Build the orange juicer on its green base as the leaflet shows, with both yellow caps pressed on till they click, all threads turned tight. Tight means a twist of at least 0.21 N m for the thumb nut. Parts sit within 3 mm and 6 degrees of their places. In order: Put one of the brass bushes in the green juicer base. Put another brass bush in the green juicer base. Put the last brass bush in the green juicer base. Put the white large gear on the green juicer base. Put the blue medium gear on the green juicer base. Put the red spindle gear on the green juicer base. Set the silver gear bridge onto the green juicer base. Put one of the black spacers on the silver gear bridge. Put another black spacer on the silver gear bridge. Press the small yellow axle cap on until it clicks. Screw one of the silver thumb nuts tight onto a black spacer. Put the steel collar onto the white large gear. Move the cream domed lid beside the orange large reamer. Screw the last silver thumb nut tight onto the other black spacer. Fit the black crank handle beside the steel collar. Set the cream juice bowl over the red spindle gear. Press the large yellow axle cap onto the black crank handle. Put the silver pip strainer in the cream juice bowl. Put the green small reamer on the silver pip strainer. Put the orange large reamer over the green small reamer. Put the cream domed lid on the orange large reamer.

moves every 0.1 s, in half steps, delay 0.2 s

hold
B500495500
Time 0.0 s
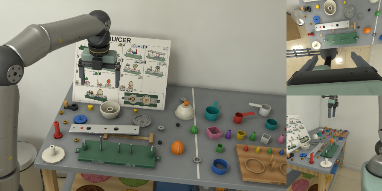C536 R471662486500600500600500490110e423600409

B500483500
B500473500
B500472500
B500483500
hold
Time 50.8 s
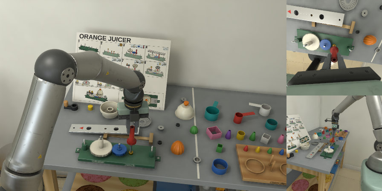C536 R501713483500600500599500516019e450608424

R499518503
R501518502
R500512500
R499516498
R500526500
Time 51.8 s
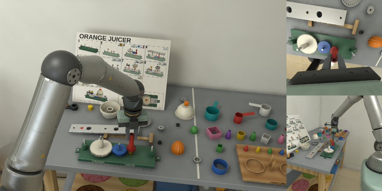C536 R500724483500600500599500516019e453611428

hold
hold
R500500500500500500510
hold
hold
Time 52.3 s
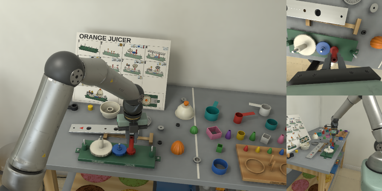C536 R500727483500600500599500516019e455612429

hold
R500494500
R500482500
R500468500
R500454500
R495458504500496500500
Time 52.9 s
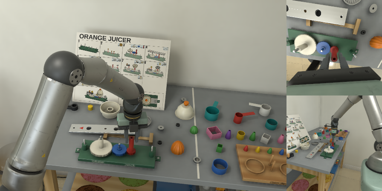C536 R500726483500600500599500516029e454612428

R490476511500488500500
R476492524498474501535
R458498543497454499500
R442504561497436497500
R429512573494422496500
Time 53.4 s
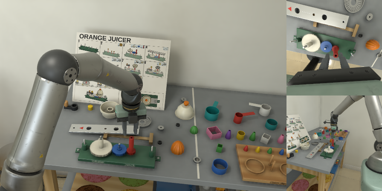C536 R498717486500600499596500526046e451609426

R422530581494414496500
R419554584496412495500
R426570579498418496500
R434576569500428496500
R451566552500444496500
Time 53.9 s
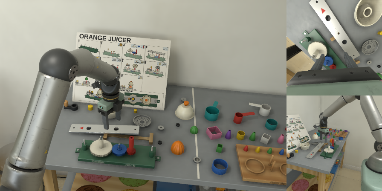C536 R478724506505600496553500585064e449615437

R467544534501464497500
R484524518500482500500
R494510507500494500500
hold
hold
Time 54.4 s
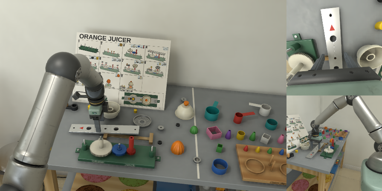C536 R466739518509600499509500600064e449624449

hold
R500512500
R500522500
R500524500
R500518500
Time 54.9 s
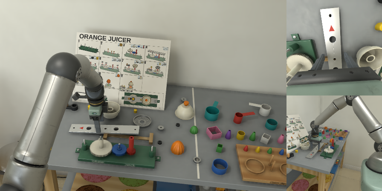C536 R466740519509600499509500600064e449625450

R500512500
hold
hold
R500498500500500500481
hold
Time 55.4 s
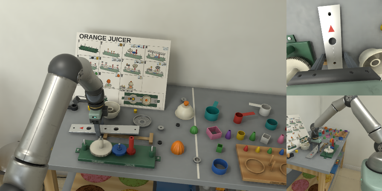C536 R466745519509600499509500600064e450627452

hold
hold
R500500500502500499493
hold
R500500500500500500500
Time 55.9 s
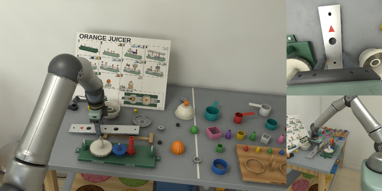C536 R466744519509600499509500600052e450627452

hold
hold
R500486500
R501470497
R506444489
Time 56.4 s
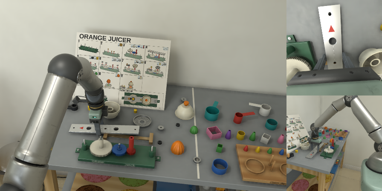C536 R465744519509600499509500600052e450627452

R513422475501500502500
R525410447500500504500
R537408425500502504500
R546418405501502506500
R549432397500500509500
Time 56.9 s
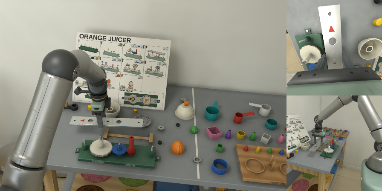C536 R470726510507600500509500600052e450617440

R546462407499500507500
R536492427500502504500
R521512454
R513520475499500503500
R507514490
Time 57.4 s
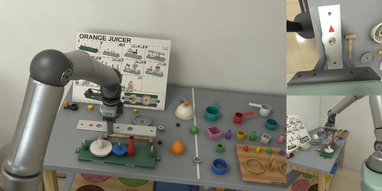C536 R481715487501600500510499599052e449606419

hold
hold
hold
R500510500501500497500
R497518499
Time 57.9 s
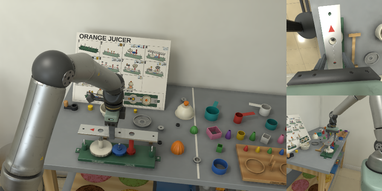C536 R482718485500600500510500599052e450606419

R496514502499500498500
R497506499
R501502497
R504500494
R505498498
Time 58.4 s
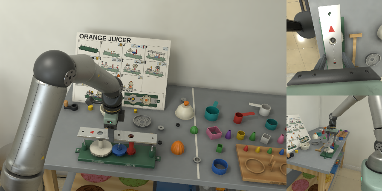C536 R482721485501600500510500599052e451607420

R505498502
R502500505
R498500505
R496502502
R499504498
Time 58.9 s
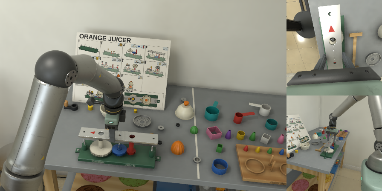C536 R483721485501600500510500599052e451607420

hold
R499500498
hold
hold
R500506500
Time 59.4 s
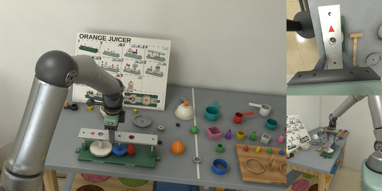C536 R482722485501600500510500599052e452607421

R500516500
R500520500
R500516500
R498510501
R496504500
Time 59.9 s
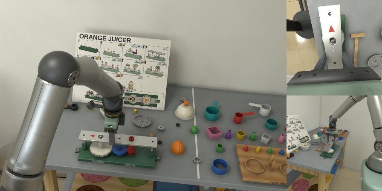C536 R482726485501600500510500599052e453608422

R498502496
R503500497
R505500498
R505500502
R502498505
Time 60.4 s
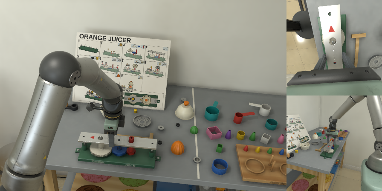C536 R482728484501600500510500599052e453609423

R498500505
R496504502
R499506498
R501502497
hold
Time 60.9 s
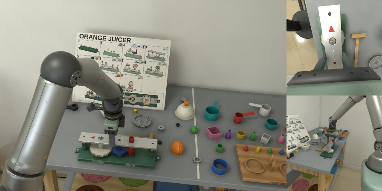C536 R482729485501600500510500599052e454609424

hold
hold
R500502500
R498506501
R500508500
R499506498
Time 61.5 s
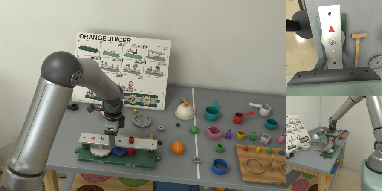C536 R482729485501600500510500599052e454610424

R499506498
R500508500
R500514500
R500520500
R500520500
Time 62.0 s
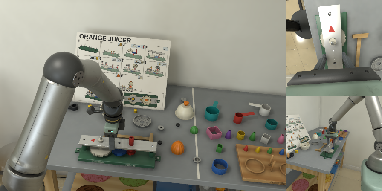C536 R482732485501600500510500599052e455610425

R500514500
R500506500
hold
hold
R502500499500500500510
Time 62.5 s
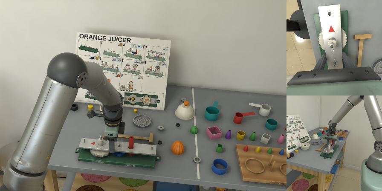C536 R482736485501600500510500599052e457612427

hold
hold
hold
hold
R500490500
R500474500
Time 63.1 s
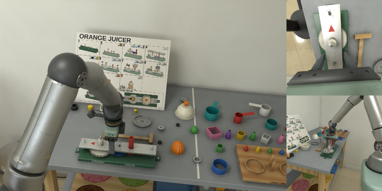C536 R482736485501600500510500599062e457612427

R500452500
R505434502500502500500
R521426508500508500500
R540430515500512500469
R565448524500520500500
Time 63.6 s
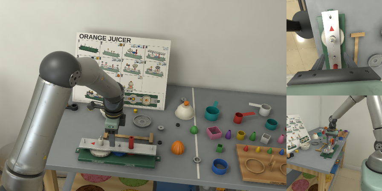C536 R483724485501600500511500599062e454609423

R586468532500526500500
R598488538500528500500
R604504537500530500500
R607526538500532500500
R603548540500532500500
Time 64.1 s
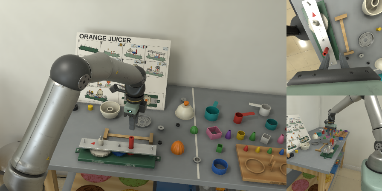C536 R505714493501600500533500594031e459612425

R590568535500528500500
R574578529502522499500
R552580519502514499500
R529574511502508499500
R511554506
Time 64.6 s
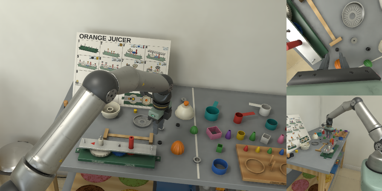C536 R529730503500600500556501583031e476631439

R503534501
hold
R500504500
hold
hold
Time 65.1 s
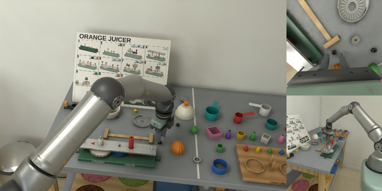C536 R532741504500600500558500581031e480639442

R498514501
R498528501
R498530501
R500522500
R500512500
hold
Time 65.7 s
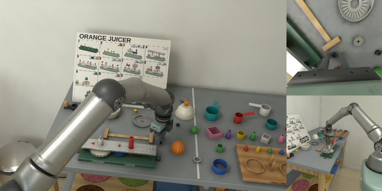C536 R532746504500600500558500581031e481641444

hold
R500500500500500500484
hold
hold
hold
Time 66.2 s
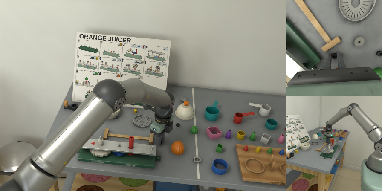C536 R532747504500600500558500581018e482642444

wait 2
R500488500
R500476500
R499456498500502500500
R498438496500504500500
R492428482500514500500
R485428467500530500500
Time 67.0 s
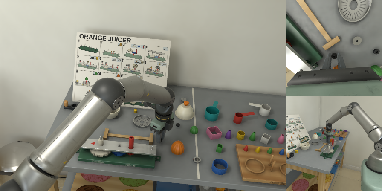C536 R532742504500600500559500581018e480639443

R476442445500548500500
R467460431498560501500
R466478428498562501500
R471496434498558501500
R479510452501542502500
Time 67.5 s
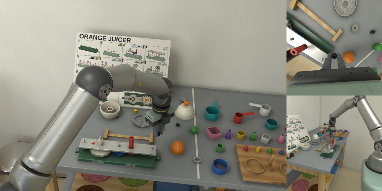C536 R526725492501600501583499556018e471624434

R488514473501526502500
R494510487
hold
hold
hold
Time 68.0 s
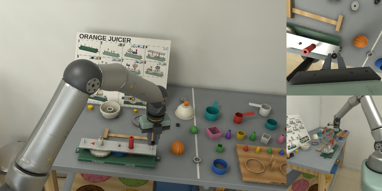C536 R521726481500600500597500525018e466618430

R501510502
R501518502
R500516500
R500512500
R502514499
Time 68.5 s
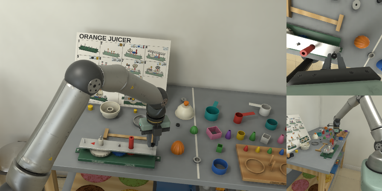C536 R521729481500600500597500525018e466619430

R502518499
R500518500
R500518500
hold
R500502500
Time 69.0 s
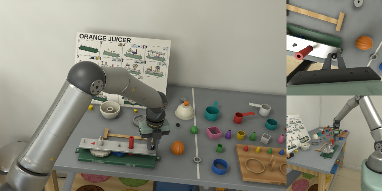C536 R522733481500600500597500525018e468620432

hold
hold
R500500500500502500510
hold
hold
hold
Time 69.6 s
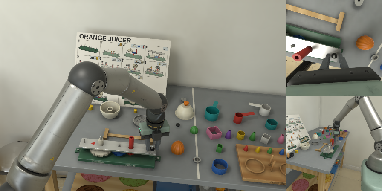C536 R522734481500600500597500524028e468621432

R500494500
R500482500
R500468500
R500456500
R502460505
R508474512502502499500
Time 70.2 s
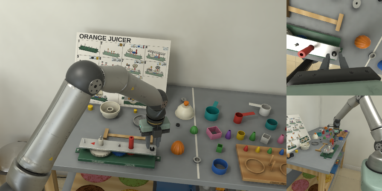C536 R522729481500600500597500524028e467619431

R517492529504506500503
R531498550508512503500
R545500572511516504500
R555500589514520502500
R559502599518522501500
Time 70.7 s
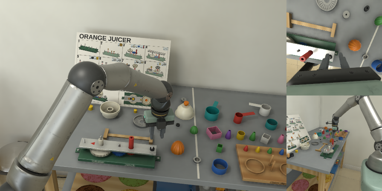C536 R527724490499600505598500518031e468621432

R562506601518524501500
R564520601517524499500
R562540601519524498500
R559558594518522496500
R554570583516520497500
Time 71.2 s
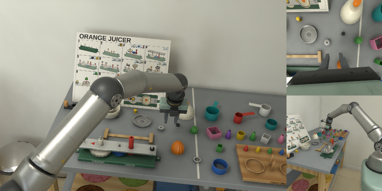C536 R543727517500598520600500496031e480640444

R542564565512516497500
R528546542508510499500
R514524522505504498500
R508510508504502498500
hold
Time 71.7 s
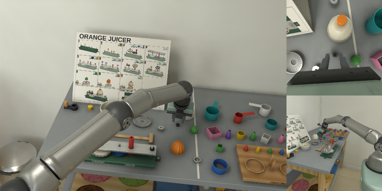C536 R554742535505595530598500482031e488670454

hold
hold
R500508500
R500518500
R500520500
R500514500
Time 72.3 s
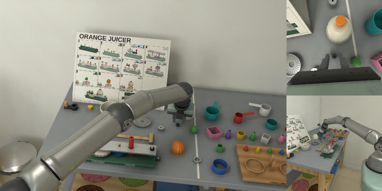C536 R555743535506595531598500481031e488672454

hold
hold
R500500500500500500484
hold
hold
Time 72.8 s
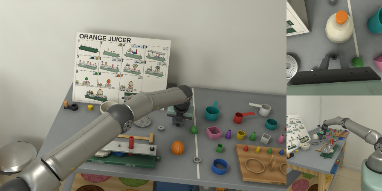C536 R555746535506595531598500481031e489673454

hold
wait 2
R500488500
R497470499
R487444495
R471424489
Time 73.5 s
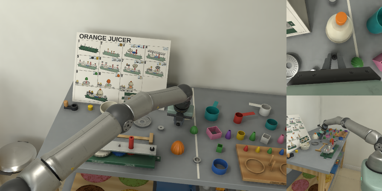C536 R555744535506595531598500481018e488673454

R444418477500498500500
R419426466e438360473
R400448457500498500500e428368466
R390474450498496501500
R387492447
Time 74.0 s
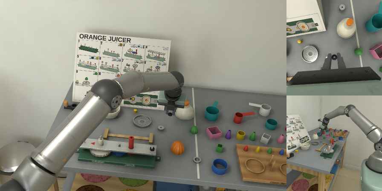C536 R540725529506595531598500482018e479646449

R386498450498498501500
R384502451498496501500
R386502450
R386502450498498501500
R386502450498496501500
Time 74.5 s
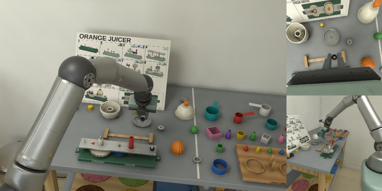C536 R509723515505595531599500485018e461620437

R386500450
R388500449
R386500450500496500500
R389502453
R400502457499498503500
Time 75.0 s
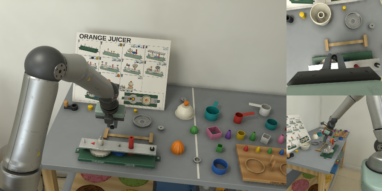C536 R477723500505595531599499487018e444607425

R413502462499498503500
R438510473498498501500
R462516484
R484512494
R497504497
